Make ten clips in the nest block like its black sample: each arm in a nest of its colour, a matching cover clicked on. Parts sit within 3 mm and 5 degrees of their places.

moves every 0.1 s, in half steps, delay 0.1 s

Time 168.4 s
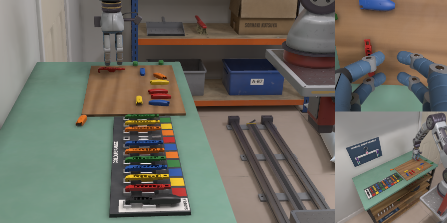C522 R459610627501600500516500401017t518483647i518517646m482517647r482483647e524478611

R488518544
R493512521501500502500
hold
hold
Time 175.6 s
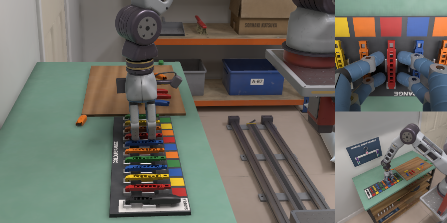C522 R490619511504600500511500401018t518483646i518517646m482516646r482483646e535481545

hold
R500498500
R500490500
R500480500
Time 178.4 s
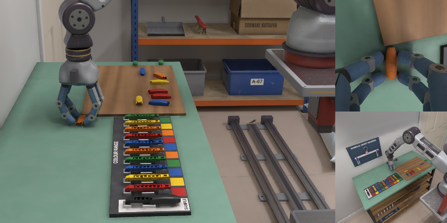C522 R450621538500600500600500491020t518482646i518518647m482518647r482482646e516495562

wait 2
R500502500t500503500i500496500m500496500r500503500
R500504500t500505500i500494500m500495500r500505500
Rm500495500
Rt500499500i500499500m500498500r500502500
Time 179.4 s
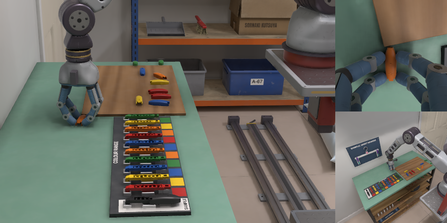C522 R450621538500600500600500491014t518485646i518515646m482514646r482485646e516495562

R500470500
R500466500
R500476500
hold
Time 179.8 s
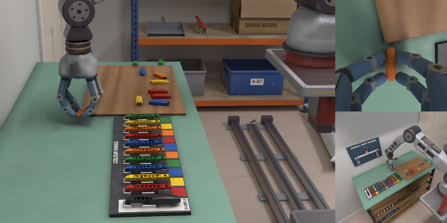C522 R450615538500600500600500491014t518485646i518515646m482514647r482485646e517492563

R500500500
hold
R502498499500502500500
R506484495500510500500
R515470486500522500500
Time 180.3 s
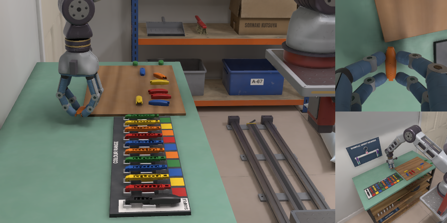C522 R450615538500600500599500489014t518485646i518515646m482514647r482485646e518491563

R537466466500538500500
R554474448500550500500
R570484434500554500500
R574494429500554500500
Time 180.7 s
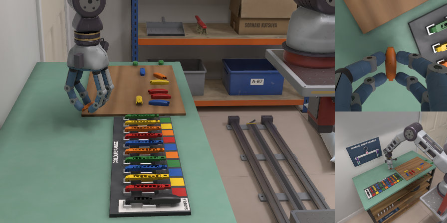C522 R458609530500600500593500462014t518485646i518515646m482514647r482485646e523485560

R578498427499556498500
R576500428499556498500
R576500428500556500500
R575500427500556500500
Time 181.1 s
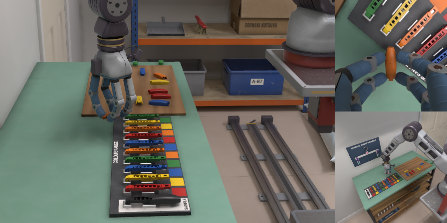C522 R474608516500600500571500430014t518485646i518515646m482514647r482485646e531480552

R578502427500556500500
R576504428499556498500
R570506434499556498500
R561510443500554500500
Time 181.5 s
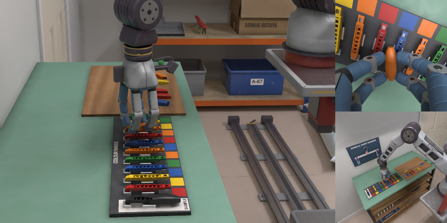C522 R489609501500600500539500408014t518485646i518515646m482514647r482485646e539478543

R547514456500544500500
R533516468498532501500
R516516483497518499500
R505512493
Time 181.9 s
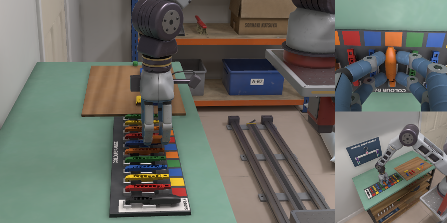C522 R498612493499600500512500401014t518485646i518515646m482514647r482485646e544478537

R500512500
R500508500500500500500
hold
R498502501
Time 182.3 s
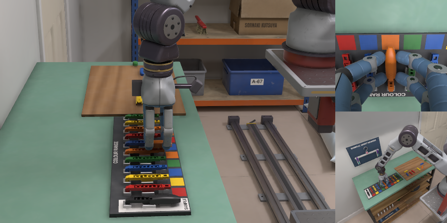C522 R499614492500600500511500401014t518485646i518515646m482514647r482485646e544480536

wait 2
R500502500
Ri500495499r500506498
R500504500
hold
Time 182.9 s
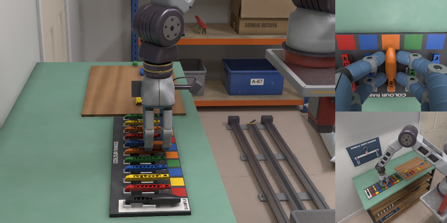C522 R498614492500600500511500401014t518485646i518515647m482514647r482485646e543480536

hold
R500500500
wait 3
R501502502
hold
R500504500
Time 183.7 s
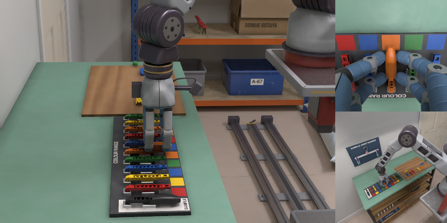C522 R498615493500600500511500401014t518485646i518515647m482514647r482485646e543480536

R500504500
R500508500
R500512500
R500514500
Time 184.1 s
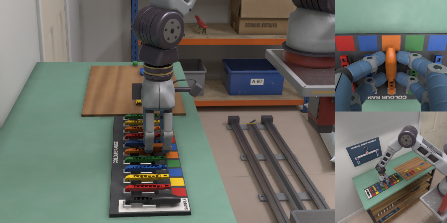C522 R498616493500600500511500401014t518485646i518515647m482514647r482485646e543481536

R500510500
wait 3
Rt500502499i500497499m500497499r500503499
Rt500499500i500499500m500499500r500501500
Ri500501500m500501500r500499500
hold
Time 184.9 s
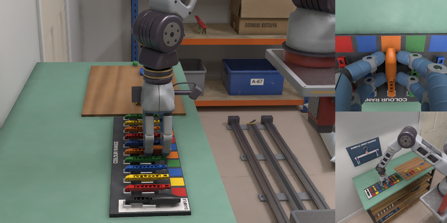C522 R498617492500600500511500401016t518484646i518516647m482514647r482484646e542482535

Rt500499500i500501500m500501500r500499500
Ri500502500m500501500r500499500
Rt500498500m500502500r500498500
Rt500499500
Ri500501500m500502500r500499500
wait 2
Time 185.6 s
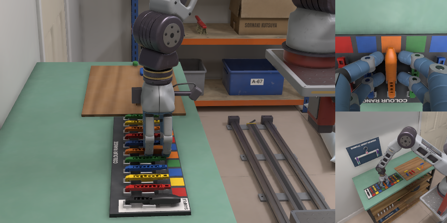C522 R498618493500600500511500401021t518482647i518519647m482518647r482482647e542482535

R500496500
R500492500
R498480501500500496500i500500499
R497472499503500492500
R497476499501500493500
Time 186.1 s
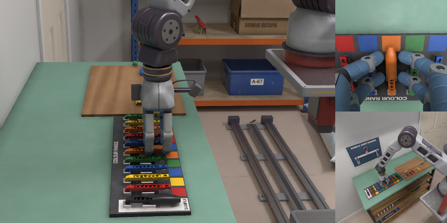C522 R498615493502600500510500401020t518482647i518518647m482518647r482482647e542481536

hold
hold
hold
Rt500502500i500499500m500498500r500502500
Rt500505500i500496500m500494500r500505500
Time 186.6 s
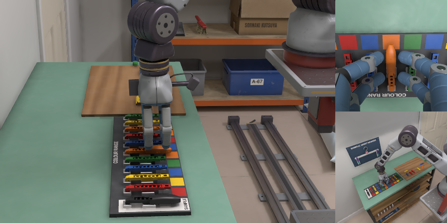C522 R498613493504600500511500401020t518482647i518518646m482518647r482482647e542480537

hold
Rt500505500i500496500m500494499r500505500
Rt500505500i500496500m500494499r500505500
Rt500505500i500496500m500495500r500505500
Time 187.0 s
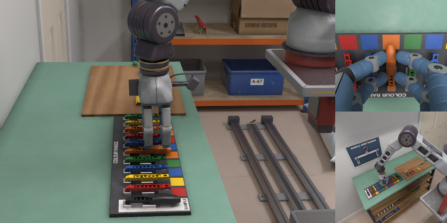C522 R498613493504600500511500401010t518488647i518514646m482512647r482487647e542480537

Rt500505500i500496500m500496500r500505500
Rt500505500i500496500m500496500r500505500
Ri500496500m500496500r500505500
R500508500i500496500
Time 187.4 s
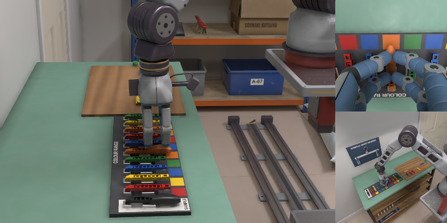C522 R498613493504600500511500401000t518495647i518510646m482507647r482493647e542480537

R500518500i500495500
R501534502t500505498i500494498m500492497r500508497
R504546503t500510496i500488494m500486494r500514494
R504548503t500508497i500491496m500490496r500510496
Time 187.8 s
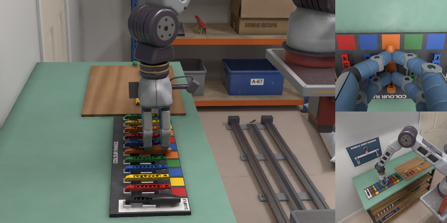C522 R498615492503600500511499401000t519494647i518509647m482506646r482494646e542481536

Ri500491496
hold
R504542503
R503516501
R503490501
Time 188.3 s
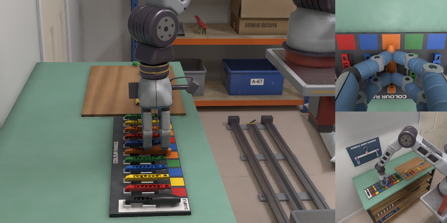C522 R498615493503600500511499401000t519495647i518509647m482506646r482495646e542482536

R503484501
Rt500506497i500491496r500510496
Rt500507497i500490496m500489495r500512495
Rt500507496i500489495m500487494r500513494
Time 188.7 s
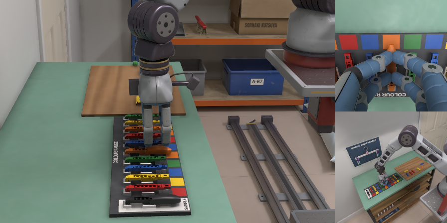C522 R498613493504600500511500401000t519496647i518508647m482506647r482494647e542480537

Rt500508496i500488495m500486494r500514494
Rt500509496i500486494m500485493r500515493
R500498500t500509495i500485493m500484492r500516492
R499490507500502500500t500504497i500491496m500491495r500509495
R500482518501504502500t500493499i500503499m500504498r500496498
R499480538501506502500t500486500i500511500m500513500r500487500
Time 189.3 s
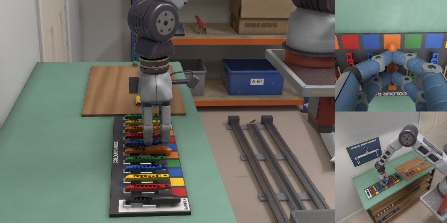C522 R498611493504600500510500400000t519495646i518507646m482506647r482494647e543480537

R500484558501506502500t500487501m500513501r500487501
R498490581500506500500
R499494597500508500500m500504500r500496500
R499498606500508500500m500501500
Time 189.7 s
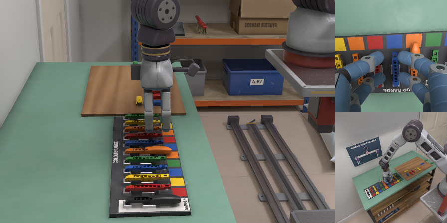C522 R498609507503600500506500400020t519482647i518518646m482518647r482482647e543474544

R500498607501508502500
R500500607501508502500t500501500m500499500r500501500
R500500607501508502500
R500500607501506502500
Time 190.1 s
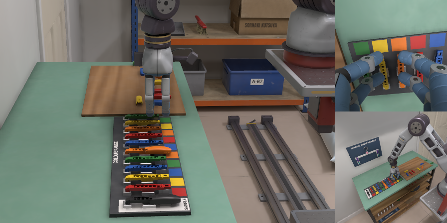C522 R498608528502600500500500400021t519482647i518518646m482518647r482482647e542468555

R500500607501506502500
R500504607501508502500
R499508606501508502500
R500512594501508502500
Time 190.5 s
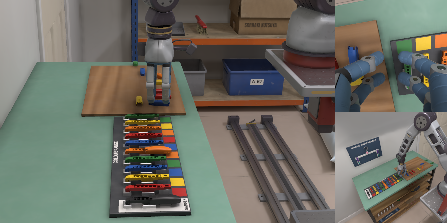C522 R498609550501600499494499400020t519482647i518518646m482518647r482482647e541464567

R499516579503508501500
R499520556502506499500
R499520538500504500500
R499512521
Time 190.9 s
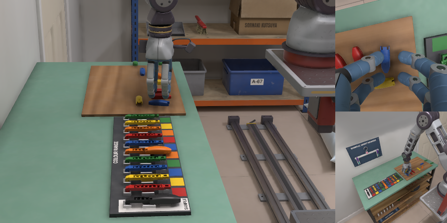C522 R497612565501600500490500401020t519482647i518518646m482518647r482482647e538464576

hold
hold
hold
R500512500
R500522500
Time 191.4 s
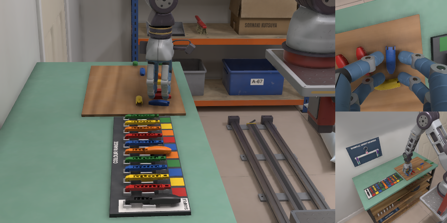C522 R497613567500600500489500401020t519482647i518518646m482518647r482482647e537465577

R500524500
R500518500
R500516500
R500514500
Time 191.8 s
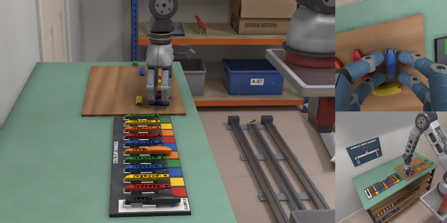C522 R497617567500600500489500401020t519482647i518518646m482518647r482482647e534468576

R498508501
hold
hold
hold
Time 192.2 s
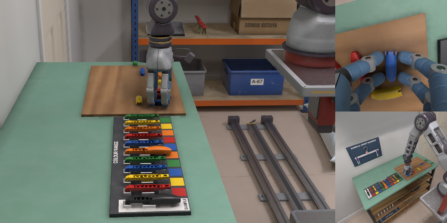C522 R497619567500600500489500401020t519482647i518518646m482518647r482482647e533469576

Rt500499500
hold
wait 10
R500502500t500502500i500498500m500498500r500502500
R500504500t500505500i500496500m500495500r500505500
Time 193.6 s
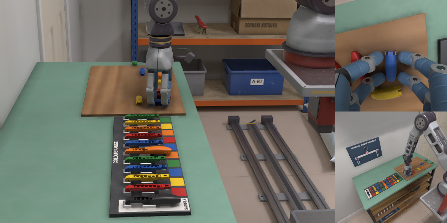C522 R497619567500600500489500401021t519482647i518518646m482518647r482482647e533469576

Rt500505500i500496500
Rt500505500i500496500m500495500r500505500
Rt500502499i500498499m500498499r500502499
R502502499t500504498i500494497m500493497r500506497
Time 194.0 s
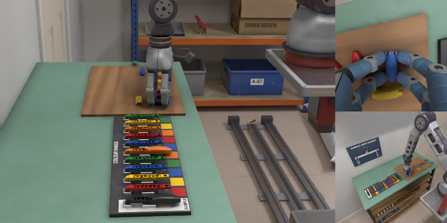C522 R497619567500600500489500401014t519485647i518516647m482515647r482485647e533469576

R502494499
R500484500t500503499i500495499m500495499r500505499
R500472500i500496499m500496499r500504499
R500466500
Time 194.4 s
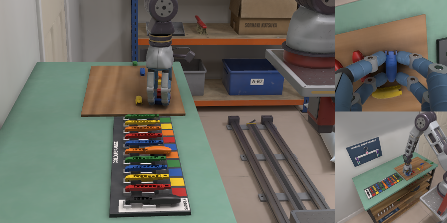C522 R497618567500600500489500401013t519486646i518515646m482514646r482486646e534468576

R500476500m500495498
R500490500
hold
hold
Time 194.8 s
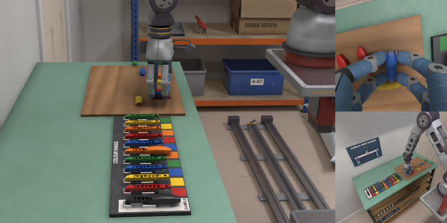C522 R497613567500600500489500401014t519486647i518515646m482514646r482486646e537465577

R500488487502518499500
R500476469502536499500
R502474441500556500500
R501484421500572500500
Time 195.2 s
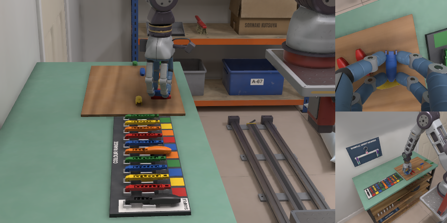C522 R497611564500600500478500403014t519486647i518515646m482514646r482486647e539464576

R503492409500582500500
R503498407500584500500
R504500406498584501500i500495498r500505498
R502500405498582501500m500495498
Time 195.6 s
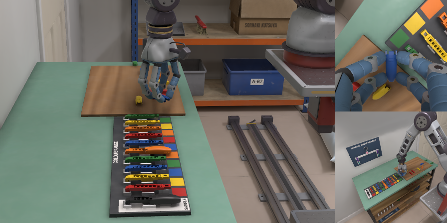C522 R498608547500600501431501428014t519486647i518515646m482514646r482486646e542464566

R504500406500582500500
R503500407500584500500
R504500406500584500500
R502500405498584501500
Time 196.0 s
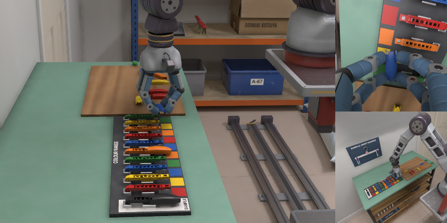C522 R499608528500600501403501477013t519486647i518515646m482514646r482486646e543467556

R502502405498584501500
R503500407498584501500
R504500406500584500500
R504500406500584500500
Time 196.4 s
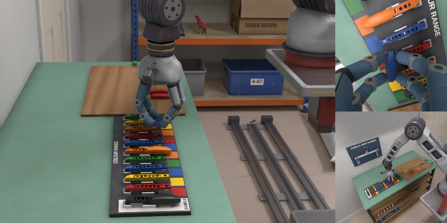C522 R499609508500600500406500535013t519486647i518515646m482514646r482486646e545471546

R503502404498582501500
R502502405498582501500
R502506410498584501500
R503512416500582500500
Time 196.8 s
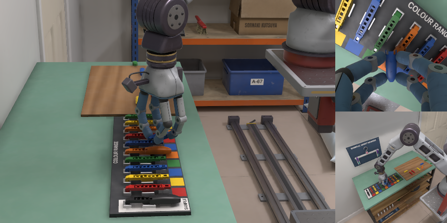C522 R500609489500600500441500580013t519486647i518515646m482514646r482486646e546478536

R503514434500568500500
R502516450500548500500
R501514475498526501500
R499514489498510501500
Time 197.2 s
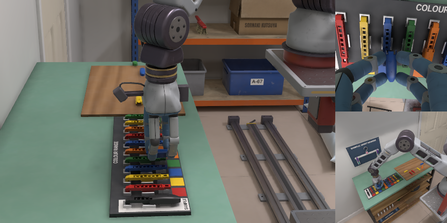C522 R501611475500600501484500599013t519486647i518515646m482514646r482486646e546485528

R500512500
R500510500
hold
hold
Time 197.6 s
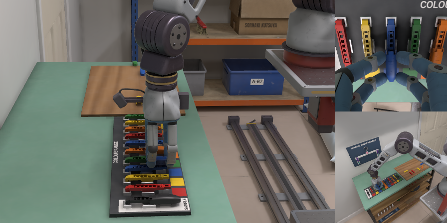C522 R501614474500600500489500599013t519486647i518515646m482514646r482486646e546487527

hold
R500486500
R500474504500498500500
R499470530500484500500
R497480557500466500500
